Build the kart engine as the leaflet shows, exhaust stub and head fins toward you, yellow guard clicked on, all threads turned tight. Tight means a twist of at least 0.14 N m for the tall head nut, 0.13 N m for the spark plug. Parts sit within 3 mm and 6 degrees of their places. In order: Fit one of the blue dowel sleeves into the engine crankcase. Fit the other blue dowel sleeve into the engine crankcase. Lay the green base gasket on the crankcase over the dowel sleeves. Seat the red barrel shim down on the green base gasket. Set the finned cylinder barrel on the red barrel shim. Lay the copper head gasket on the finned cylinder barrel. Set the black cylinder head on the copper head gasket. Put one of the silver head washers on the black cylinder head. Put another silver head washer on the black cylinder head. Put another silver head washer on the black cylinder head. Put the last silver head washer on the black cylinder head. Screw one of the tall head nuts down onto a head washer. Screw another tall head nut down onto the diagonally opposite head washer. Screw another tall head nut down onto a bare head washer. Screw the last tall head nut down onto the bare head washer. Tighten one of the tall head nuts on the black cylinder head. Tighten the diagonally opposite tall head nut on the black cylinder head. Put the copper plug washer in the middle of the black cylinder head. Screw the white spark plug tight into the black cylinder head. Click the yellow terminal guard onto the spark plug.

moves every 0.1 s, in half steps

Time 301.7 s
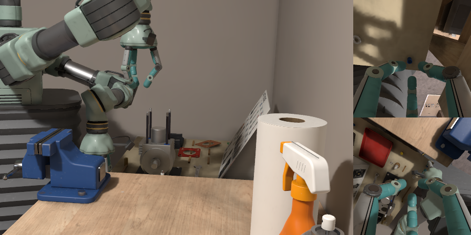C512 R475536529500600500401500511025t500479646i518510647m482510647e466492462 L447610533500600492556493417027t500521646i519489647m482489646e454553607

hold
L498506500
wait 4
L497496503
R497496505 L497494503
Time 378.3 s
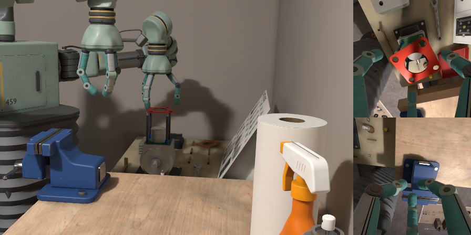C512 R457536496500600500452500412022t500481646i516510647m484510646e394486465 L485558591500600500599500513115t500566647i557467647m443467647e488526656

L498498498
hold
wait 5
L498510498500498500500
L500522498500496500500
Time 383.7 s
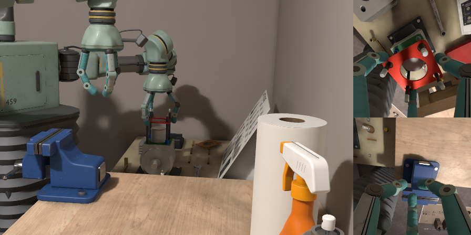C512 R457536496500600500452500412022t500481646i516510647m484510646e394486465 L486574591500600500600500491093t500553647i549473647m453474647e487533658

L498548500i479503498
L498534500
L498524498
L496524499
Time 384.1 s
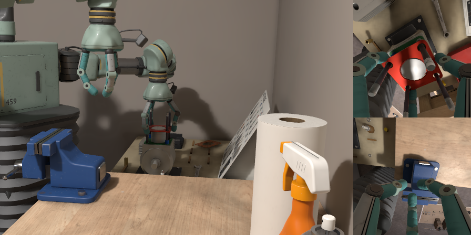C512 R457536496500600500452500412022t500481646i516510647m484510646e394486465 L486580591500600500600500491093t500553647i549472647m453474647e486536659

L496528499m521504498
L496536499m522504498
L498542498
L498538498t500498500
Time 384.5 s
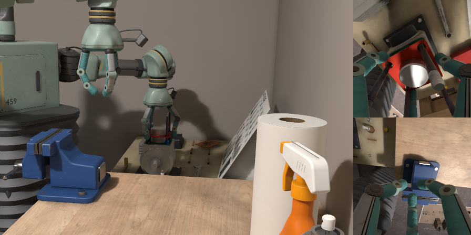C512 R457536496500600500452500412022t500481646i516510647m484510646e394486465 L487585591500600499600500491093t500553647i549472646m453473647e485538660

Lt500494499i483509499m517509498
hold
L491508498t500496500
Li482506499m518507498
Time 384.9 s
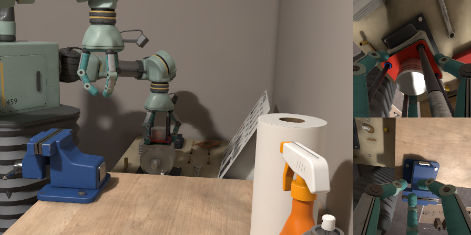C512 R458536495500600500452500412022t500481646i516510647m484510646e394486465 L487588591498600499599502490091t500552647i550475647m453475646e485540660

R494496501
Lt500497500i486504500m513505500
Lt500499500i495501500m505502500
Lt500501500i501500500m499500500
Lt500502500i502499500m498499500
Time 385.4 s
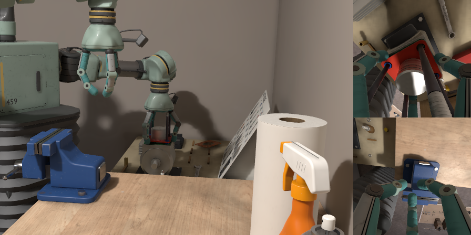C512 R458536496500600500452500412022t500481646i516510647m484510646e394486465 L487588591498600499599502490094t500553647i551475647m452474646e485540660

Lt500503500i502498500m497499500
Lt500505500i503497500m497498500
Lt500512500i509492500m490493500
Li509490500m490492500
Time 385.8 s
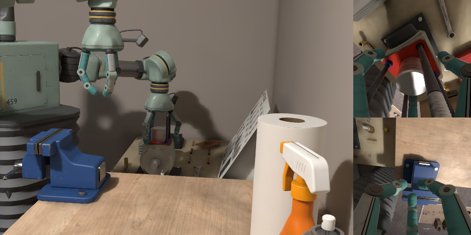C512 R458536496500600500452500412022t500481646i516510647m484510646e394486465 L487588591498600499599502490111t500562647i558470647m445470647e485540660

Lt500507499i507491499m492492499
Li503493499m496495499
Li500496499m498497499
Li499497500
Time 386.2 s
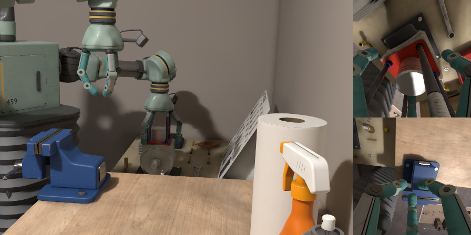C512 R458536496500600500452500412022t500481646i516510647m484510646e394486465 L487589591498600499599502490124t500566646i563463646m439464646e485540660

Li498499500m501500500
Li497500500
Li496500500m502501500
Li497500501m503502501
Li497500501
L492488500i498501501m502502501
L492472500m502502500
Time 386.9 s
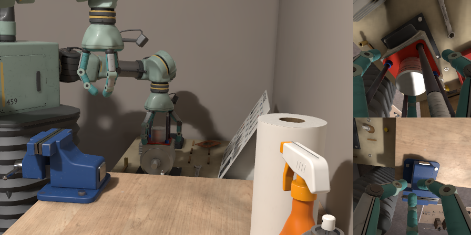C512 R458536496500600500452500412022t500481646i516510647m484510646e394486465 L487588591498600499599502490119t500566646i559465647m442466647e485540660

L492446500i498501500
L492418500
L490396500
L494386499
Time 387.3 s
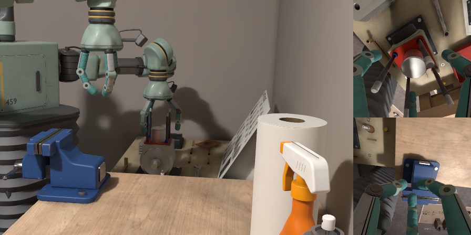C512 R457536496500600500452500412022t500481646i516510647m484510646e394486465 L486577591500600500600500490116t500566646i557466647m444468647e486536659

L498384498i499501500m499499500
L500382500i500501500
L498384500
L496384501
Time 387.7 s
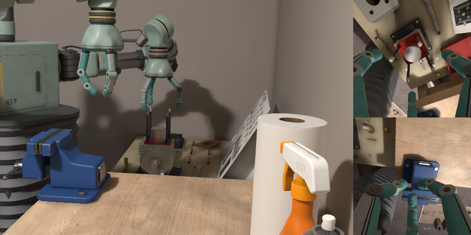C512 R458536496500600500452500412022t500481646i516510647m484510646e394486465 L486559591500600500600500491116t500566646i557467647m443467647e487527657

L494396499e499430484
L496412499e495438489
L496438499
L496464501
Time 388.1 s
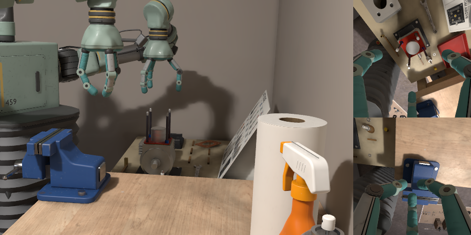C512 R457536496500600500452500412022t500481646i516510647m484510646e394486465 L486546591500600500600500491116t500566646i557467647m443467647e487517655

hold
hold
hold
hold
B501498505
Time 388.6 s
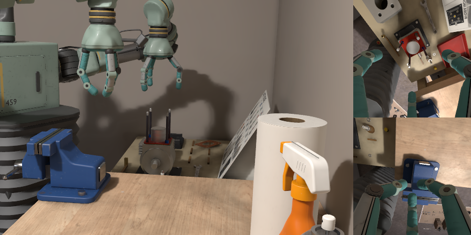C512 R457536496500600500452500412022t500481646i516510647m484510646e394486466 L486545591500600500600500491116t500566646i557467647m443467647e486515655

B505491519
B511483537
B514479547
B513481543
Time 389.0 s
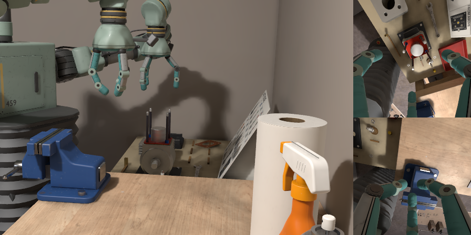C512 R465536497500600500461500408022t500481646i516510647m484510646e403486462 L484545595500600500600500501116t500566646i557467647m443467647e479515658

B508488526
hold
hold
hold
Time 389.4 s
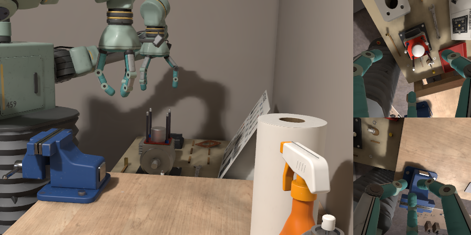C512 R467536498500600500464500407022t500481646i516510647m484510646e408486460 L483545597500600500600500504116t500566646i557467647m443467647e475516659

hold
hold
hold
hold
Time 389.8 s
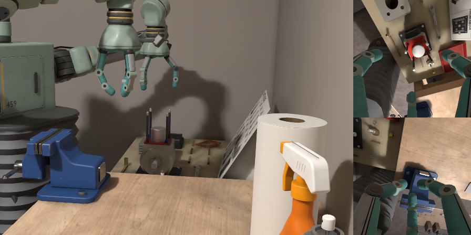C512 R467536498500600500463500407022t500481646i516510647m484510646e408486460 L483545596500600500600500504116t500566646i557467647m443467647e475515659

hold
hold
R496498501 L498498521t500505500i504498500m495497500
L501500541500502500500t500513500i512494500m488493500
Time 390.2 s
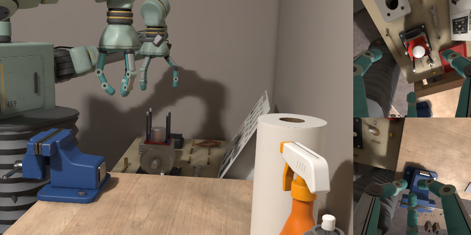C512 R467536498500600500464500407022t500481646i516510647m484510646e408486460 L483545598500600500600500504122t500569647i560465647m440465647e475516660

L502506573500504500500t500513501i513493500m487493500
L503514600500506500500
L504534620500508500500t500504500
L506556628500510500500
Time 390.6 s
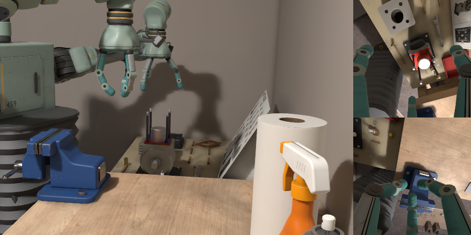C512 R467536498500600500463500407022t500481646i516510647m484510646e408486460 L484548613500600499600500500142t500581647i571459647m429459647e467518671

L504584620500510500500
L505604607502510500500
L503622589502510500500
L502632575502510500500
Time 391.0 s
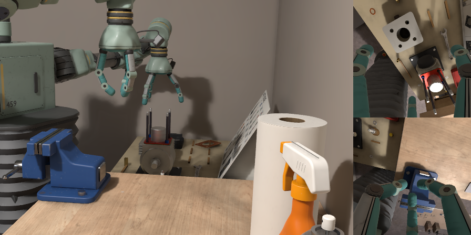C512 R467536498500600500463500407022t500481646i516510647m484510646e408486460 L486565630500600500600500495142t500582647i571459647m429459647e453529685

L500638566500510500500
L499638560500508500500
L499634553500508498500
L499624543500506498500
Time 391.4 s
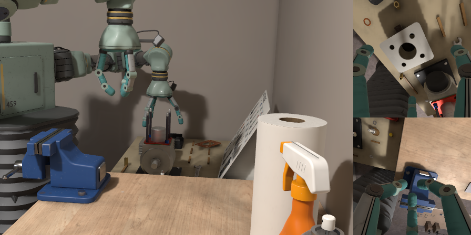C512 R467536498500600500463500407022t500481646i516510647m484510646e408486460 L486587639499600500600501490142t500582647i571459647m429459647e441534691

Re505502503 L498602529500506498500e476516511
L498578517
L497546507
L498522502
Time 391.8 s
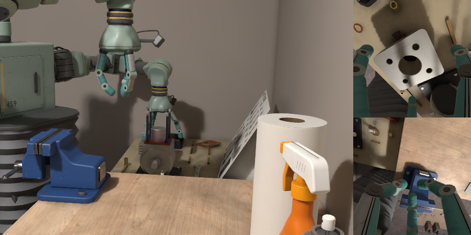C512 R467536498500600500463500407022t500481646i516510647m484510646e408486460 L486599642500600500599500488142t500582647i571459647m429459647e438536693

hold
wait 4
L500496498
hold
hold
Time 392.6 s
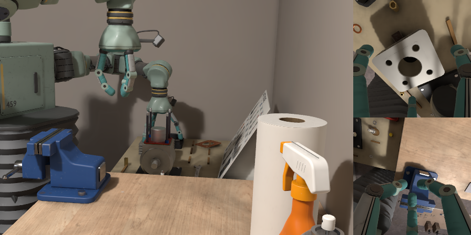C512 R467536498500600500463500407022t500481646i516510647m484510646e408486460 L486600642500600500599500488142t500582647i571459647m429459647e438536693

hold
hold
L498512498
L500526498
L500540498
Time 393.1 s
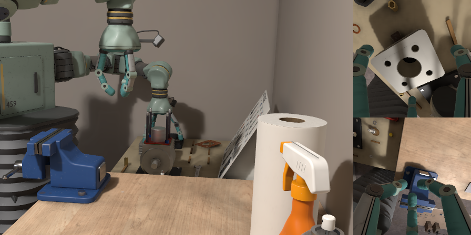C512 R467536498500600500463500407022t500481646i516510647m484510646e408486460 L487601642500600500599500488142t500582647i571459647m429459647e438536693

L498544498
L498538498
L496528499
L498516498
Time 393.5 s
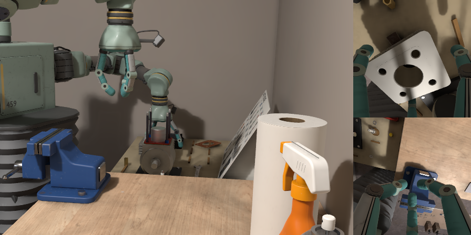C512 R467536498500600500463500407022t500481646i516510647m484510646e408486460 L487608642500600500599500488142t500582647i571459647m429459647e439536693

hold
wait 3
Lt500495500i496502500m504502500
hold
Lt500496500i496502500m504502500
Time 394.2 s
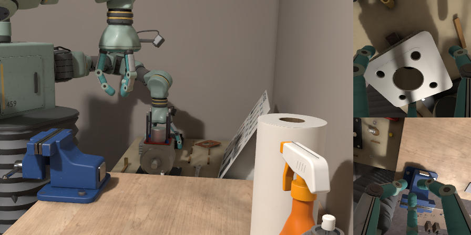C512 R467536498500600500463500407022t500481646i516510647m484510646e408486460 L487609642500600500599500488137t500577647i566462647m434462647e439536692

Lt500497500i497502500m504502500
Lt500497500i496502500m504502500
Lt500497500m503502500
Lt500497500i497502500m503502500
Lt500497500i497502500m504502500
Li501499500m499499500
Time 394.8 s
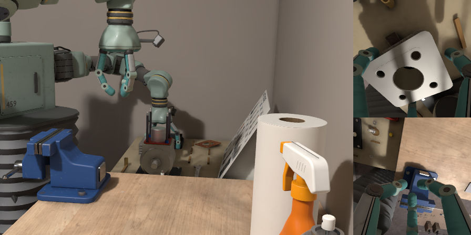C512 R467536498500600500463500407022t500481646i516510647m484510646e408486460 L487609642500600500599500488129t500571647i563464647m437464647e439536692

Lt500497500i501499500m499499500
hold
Lt500497500
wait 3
Lt500499500
Li494503501m506503501
Lt500489501i480511503m520512503
Lt500499500i501500500m499500500
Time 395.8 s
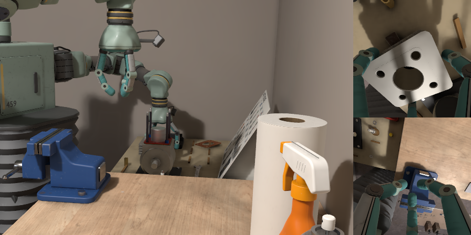C512 R467536498500600500463500407022t500481646i516510647m484510646e408486460 L487609642500600500599500488122t500564647i562465647m438465647e439536692

Lm498498499
Lt500502500i492503501m508503501
Lt500486501i473514502m527514502
Lt500471499i457524498m543524498
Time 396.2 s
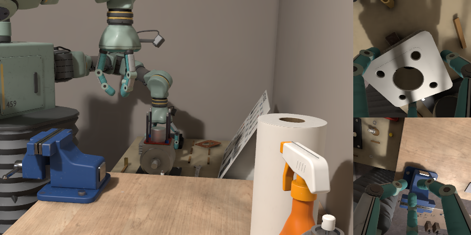C512 R467536498500600500463500407022t500481646i516510647m484510646e408486460 L487609642500600500599500488118t500561648i562466647m439466647e439536692

Lt500471497i454525495m546525495
Li453520495m547521495
Lt500477497i453515495m547516495
Li452514495m547514495
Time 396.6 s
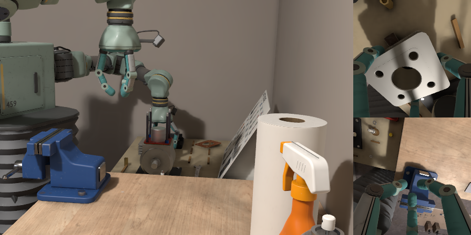C512 R467536498500600500463500407022t500481646i516510647m484510646e408486460 L487609642500600500599500488108t500554648i560474648m440474647e440536692

Li452514495m548514495
Li451514494m548514494
Lt500480498m548513495
Lt500481498i452513495
hold
L494498501
L494482501
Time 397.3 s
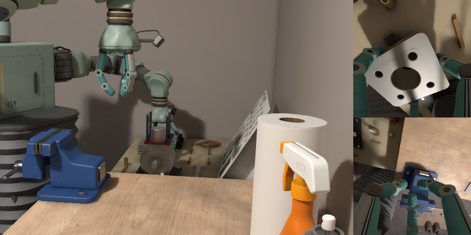C512 R467536498500600500463500407022t500481646i516510647m484510646e408486460 L487609642500600500599500488108t500553648i560473648m440473647e440536692

L496458499500498500500t500483499i452512495m548512495
L497420495500486500500
L499382486500472500500t500485498m549512494
L497356478500452500500i451512494
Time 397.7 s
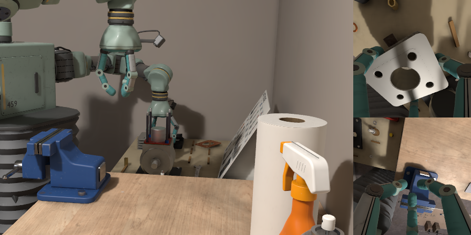C512 R467536498500600500464500407022t500481646i516510647m484510646e408486460 L487601642500600500600500493107t500552648i560472648m440471648e439536693

L497336470500438500500
L497330468500428500500t500486498
L499328466500422500500i450511494m549512494
L497332460500418502500t500487498
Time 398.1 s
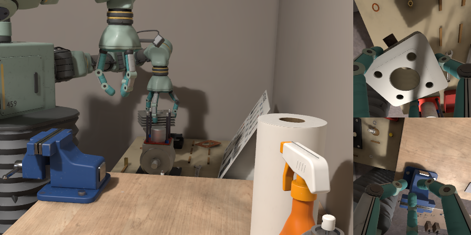C512 R467536498500600500463500407022t500481646i516510647m484510646e408486460 L487577637501600500596499528107t500551648i560471648m440471648e444533690

L496338452500414502500t500488499
L495352429498408502500m550511494e585446438
L495370405498402500500i450511494e588430427
L496402378498400500500t500489499e594430414
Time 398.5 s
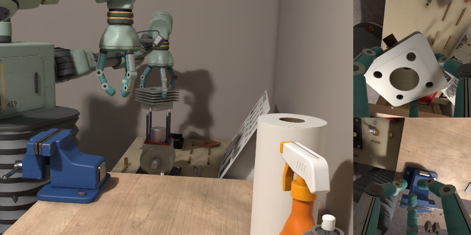C512 R467536498500600500463500407022t500481646i516510647m484510646e408486460 L487554628500600500572500569108t500551648i560471648m440471647e456526682

L496432362500402500500m550510494e595436401
L497466355500412502500t500490499i449510494e594458395
L498488361500424500500m551510494e584472398
L497498384498440500500e565482414
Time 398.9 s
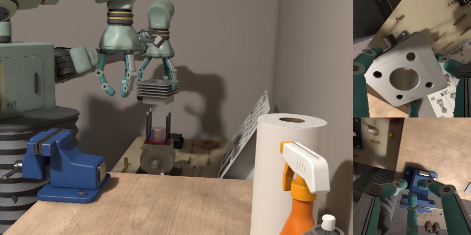C512 R467536498500600500463500407022t500481646i516510647m484510646e408486460 L487547606500600501531499595108t500551648i560470648m440470647e470518667

L497500413498454500500t500491499i449510494m551509494e549492432
L495498448e528496459
L494496475498484500500t500492500i449509494e516502478
L496494491e505502495
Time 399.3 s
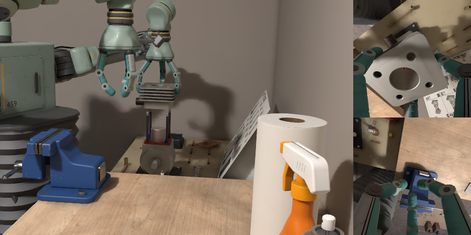C512 R467536498500600500463500407022t500481646i516510647m484510646e408486460 L488548595500600501511499599108t500551648i560470648m440470647e476516658

Lm552509494e503504497
Lt500493499m552508494
L498490498498500500500i448508494
hold
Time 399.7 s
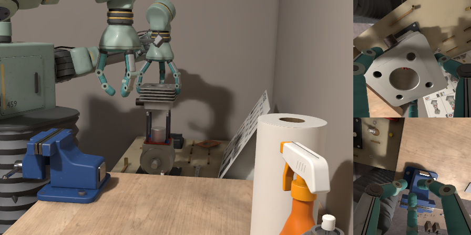C512 R467536498500600500464500407022t500481646i516510647m484510646e408486460 L488548595500600501510499599108t500551648i560470648m440469648e477517658

Lt500494500
L496498499i448508494
L496508499500500498500t500495500
L495518497m552508493
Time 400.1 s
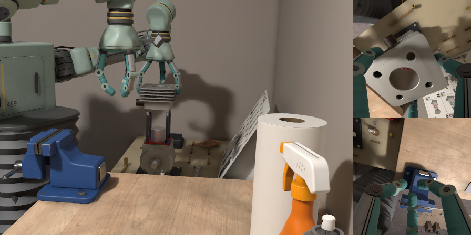C512 R467536498500600500463500407022t500481646i516510647m484510646e408486460 L488549595500600500510500599108t500551648i560469648m440469648e477518658

L496524499
L496532499
L496544499
L496554499
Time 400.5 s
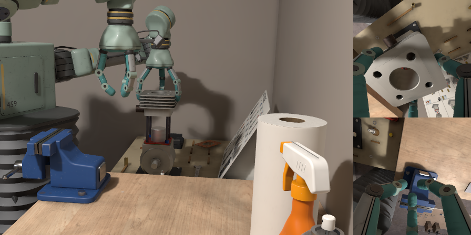C512 R467536498500600500463500407022t500481646i516510647m484510646e408486460 L488555595500600501510499599108t500551648i560470648m440469648e477521659

L496558499
L496552499
L496538499
L496526499
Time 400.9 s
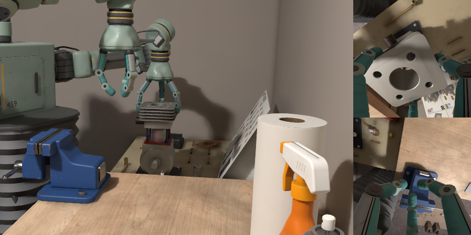C512 R467536498500600500463500407022t500481646i516510647m484510646e408486460 L488565595500600501510499599108t500551648i560470648m440469647e477527660

L498518498
L498520498e498508502
L498526498
L496530499
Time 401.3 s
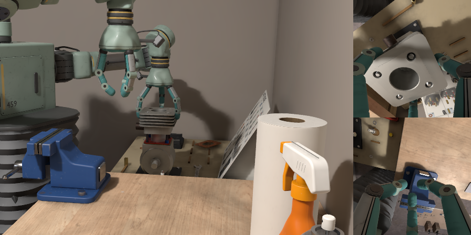C512 R467536498500600500463500407022t500481646i516510647m484510646e408486460 L488569595500600501510499599108t500551648i560470648m440469648e476529661

L496528499
L496522499
L496516499
L496510499
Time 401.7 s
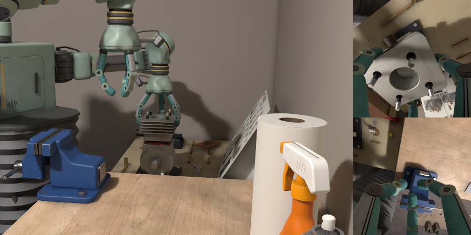C512 R467536498500600500463500407022t500481646i516510647m484510646e408486460 L488575595500600501510499599108t500551648i560470648m440469647e476531662

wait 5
L496494499
hold
hold
hold
L496498499t500497500i472505501m528505501
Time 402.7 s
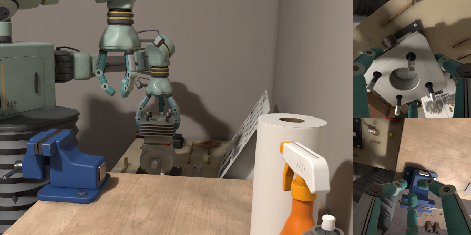C512 R467536498500600500463500407022t500481646i516510647m484510646e408486460 L488576595500600501510499599108t500551648i560469648m440469647e476532662

Lt500501500i500500501m500500501
Lt500502500i501499500m499499500
Lt500514500i507495500m493495500
Lt500524499i510492499m491492499
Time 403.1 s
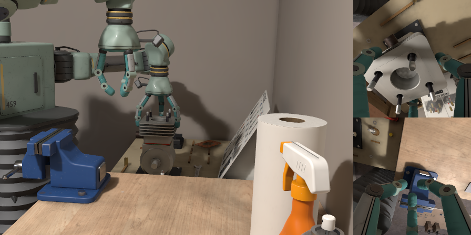C512 R467536498500600500464500407022t500481646i516510647m484510646e408486460 L487576595500600500510500599116t500556649i562468648m436467647e476532662

Lt500521499i508492499m493493499
Lt500513499m496495499
R496496499 L496498499t500508499
Lt500505499i501499500
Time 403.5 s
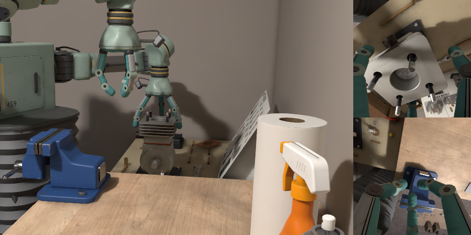C512 R467536498500600500463500407022t500481646i516510647m484510646e408486460 L487576595500600500510500599142t500579648i571460647m430460646e476532662

hold
hold
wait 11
L498486498
L498466498
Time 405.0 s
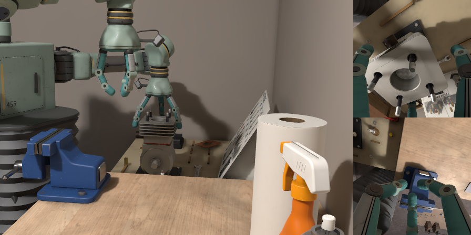C512 R467536498500600500463500407022t500481646i516510647m484510646e408486460 L487576595500600500510500599142t500582647i571459647m429460646e476532662

L498442498
L498422500
L496414501
L496418501
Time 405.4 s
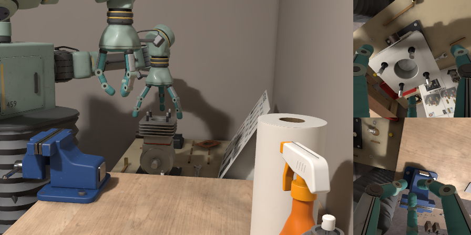C512 R467536498500600500463500407022t500481646i516510647m484510646e408486460 L487567595500600500510500599142t500582647i571459647m429460646e476528661

L496438499
L498462498
hold
hold
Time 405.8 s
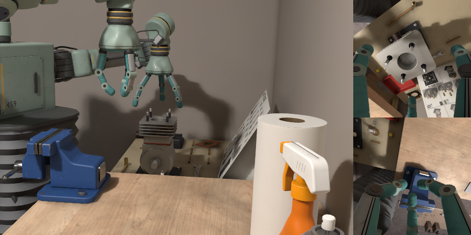C512 R467536498500600500463500407022t500481646i516510647m484510646e408486460 L487559595500600500510500599142t500582647i571459647m429460646e476523660

hold
hold
L504496518500508500500t500492500i492504500m508504500
L513496538500516500500t500488500i489506500m511506500
L522498563500524500500t500489500m510506500
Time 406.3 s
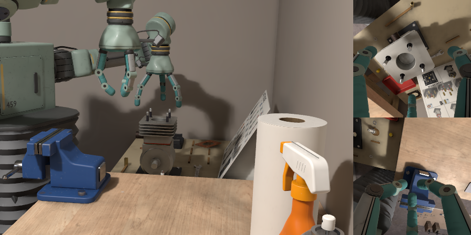C512 R467536498500600500463500407022t500481646i516510647m484510646e408486460 L488559597500600500513500599132t500574647i564463647m437463647e475523661

L527502576500530500500t500492499i491505499m510506499
L530504581500534500500t500494500i491505500m510506500
L531508583500536500500t500495500i490505500m511506500
L533510583502536500500t500494500i490505500m511506500
